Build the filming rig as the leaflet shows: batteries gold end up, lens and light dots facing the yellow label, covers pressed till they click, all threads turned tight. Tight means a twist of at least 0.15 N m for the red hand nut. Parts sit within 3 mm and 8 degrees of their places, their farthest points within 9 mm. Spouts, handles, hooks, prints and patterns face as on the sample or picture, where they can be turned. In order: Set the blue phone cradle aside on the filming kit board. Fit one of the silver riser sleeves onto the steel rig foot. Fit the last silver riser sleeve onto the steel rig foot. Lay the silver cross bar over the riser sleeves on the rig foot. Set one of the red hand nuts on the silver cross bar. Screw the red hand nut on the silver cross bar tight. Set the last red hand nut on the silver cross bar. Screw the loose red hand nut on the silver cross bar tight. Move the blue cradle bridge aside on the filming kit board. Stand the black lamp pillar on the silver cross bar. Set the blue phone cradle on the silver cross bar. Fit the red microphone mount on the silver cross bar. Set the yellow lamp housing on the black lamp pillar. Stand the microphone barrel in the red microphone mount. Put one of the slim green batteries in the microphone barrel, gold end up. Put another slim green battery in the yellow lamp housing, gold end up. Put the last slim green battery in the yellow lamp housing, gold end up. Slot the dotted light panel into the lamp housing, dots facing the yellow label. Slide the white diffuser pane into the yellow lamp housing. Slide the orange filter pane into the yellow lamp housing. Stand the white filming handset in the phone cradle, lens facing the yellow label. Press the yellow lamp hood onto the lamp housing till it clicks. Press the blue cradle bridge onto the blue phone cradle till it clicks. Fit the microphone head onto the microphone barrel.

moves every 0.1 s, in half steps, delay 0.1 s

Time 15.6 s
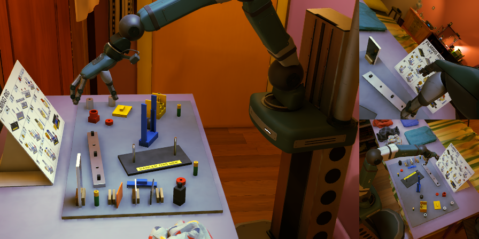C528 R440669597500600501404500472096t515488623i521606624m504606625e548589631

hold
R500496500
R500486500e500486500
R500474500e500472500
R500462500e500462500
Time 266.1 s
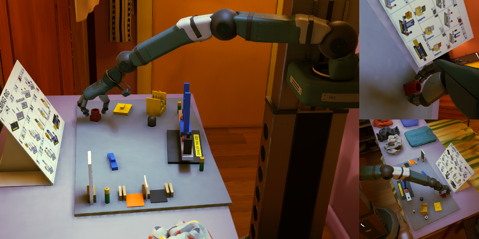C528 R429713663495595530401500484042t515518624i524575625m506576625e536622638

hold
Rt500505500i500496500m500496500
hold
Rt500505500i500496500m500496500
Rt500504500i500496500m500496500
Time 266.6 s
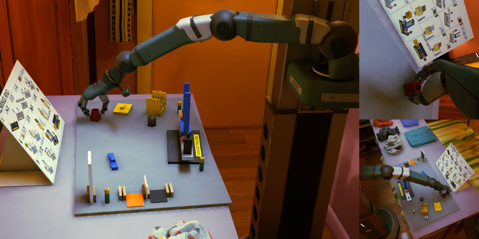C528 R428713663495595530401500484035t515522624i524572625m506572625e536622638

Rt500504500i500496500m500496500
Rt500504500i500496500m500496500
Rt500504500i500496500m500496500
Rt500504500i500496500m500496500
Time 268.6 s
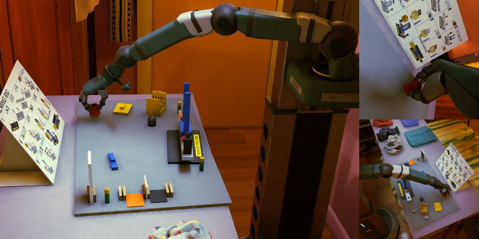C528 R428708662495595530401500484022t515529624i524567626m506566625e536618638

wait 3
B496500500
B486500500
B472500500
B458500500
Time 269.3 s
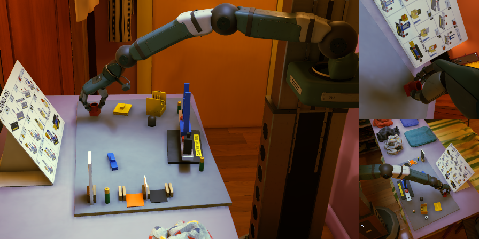C528 R428708664495595530401500484022t515529624i524567626m506566625e536618640

B448500500
B442500500
B440500500
B442500500
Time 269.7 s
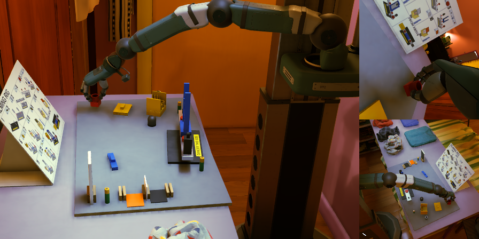C528 R426708686495595530401500484022t515529624i524567626m506566625e534618661

B448500499
B459500499
R501498498 B472500500
B487500500
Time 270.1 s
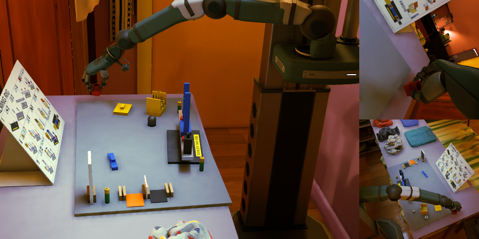C528 R424708708495595530401500484022t515529624i524567626m506566625e531618683

hold
hold
hold
Rt504520494i497486495
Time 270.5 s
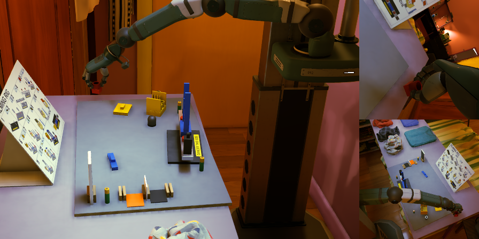C528 R423708711495595530401500484022t515529624i524567626m506566625e531618686

hold
hold
Rt503522493i499488496
hold
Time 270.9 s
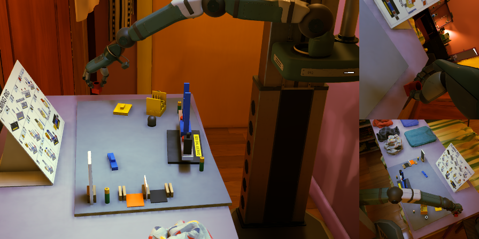C528 R423708711495595530401500484022t516528624i523565625m506565625e531618686

Rt502524492i499488496
R500498500i498487496m500490496
R502484499t502524492
R505466496t503525492m500489496
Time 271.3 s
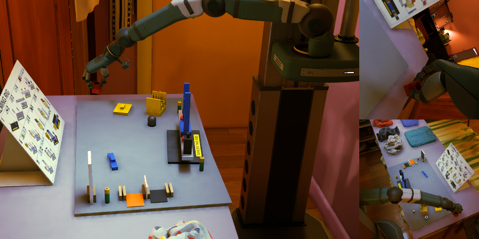C528 R423708711495595530401500484022t516528624i524565625m506565625e531618686

R519452486t503526491
R538446472500498500500i498486495
R562454457498498501500m500488495
R582472445498496501500t503529489i498484494m500487494
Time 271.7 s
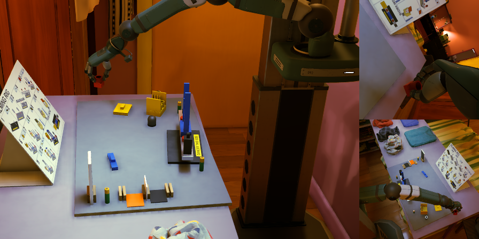C528 R427699708495595530401500483021t516529624i524565625m506565625e533604685

R590482438498496501500t503530488i498483494m500486494
R592486436498496499500
R592488436498494499500
R592488437498494501500
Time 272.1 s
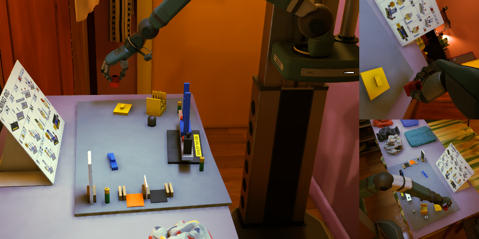C528 R446694695492596528402498480021t515529624i524565625m506565624e541583680

R592488436498494501500
R592488436498494499500
R589488434498492499500
R589488434498492499500
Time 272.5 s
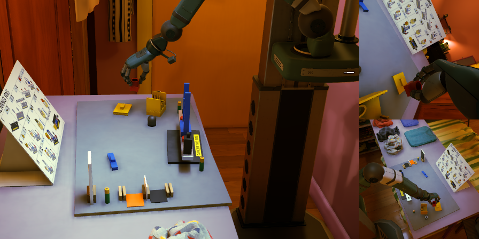C528 R465691682490596527403497475021t515529624i524565625m506565624e550570674

R592488436498490499500
R592488436498490501500
R589488434496490501500
R587488435498488499500
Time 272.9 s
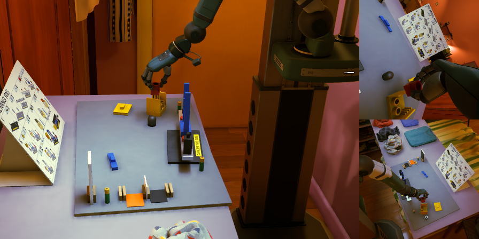C528 R485688669487596524405496468021t515529624i524565625m506565624e559560668

R583490440498488499500
R574492447498488499500
R556506456498490499500t505530488
R540522467498492501500
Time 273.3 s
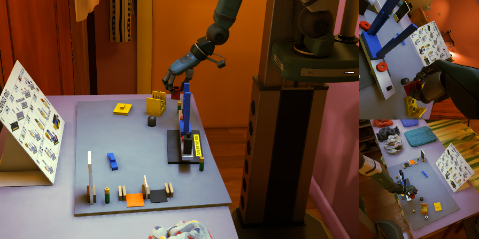C528 R502686656485597521408495460021t515529624i524565625m506565624e568554663

R523530481
R510528491499498498500
R503518497
R499506498
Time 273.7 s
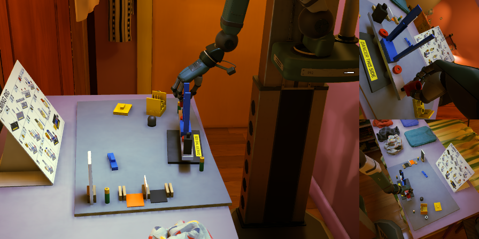C528 R508691652485597520410495457021t515529624i524565625m506565624e565556660

hold
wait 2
R498502501
R496506499498502494500
R496508499500502492500
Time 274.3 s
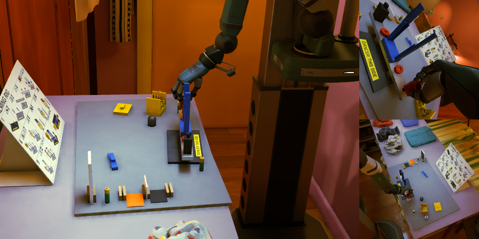C528 R508692652485597520410495457021t515529624i524565625m506565624e564557660

R498508501
R500510500499500498500
R500510500
R500510500
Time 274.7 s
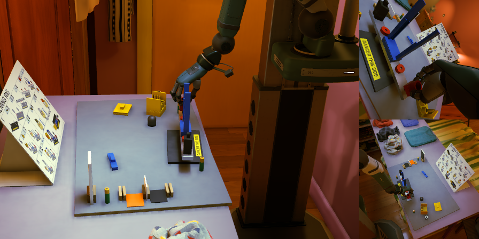C528 R508694652489597520409498458021t515529624i524565625m506565624e562558660

hold
hold
hold
R500506500
R500510500
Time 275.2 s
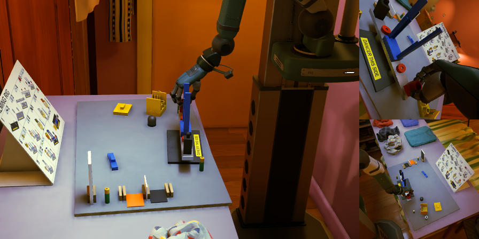C528 R508695652489597520409498458021t515529624i524565625m506565624e561559660

R500514500
R500514500
R500516500
R500516500
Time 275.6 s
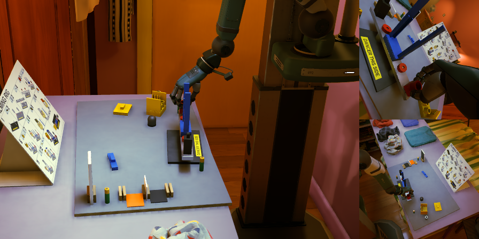C528 R508697651489597520409498458021t515529624i524565625m506565624e560560660

R500516500
R502518501
R501522502t504531487i497486495
R501526502
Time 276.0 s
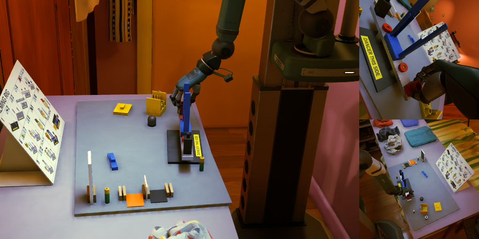C528 R507698651488597520409497458021t515529624i524564624m506565624e559561659

hold
hold
hold
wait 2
R503512503
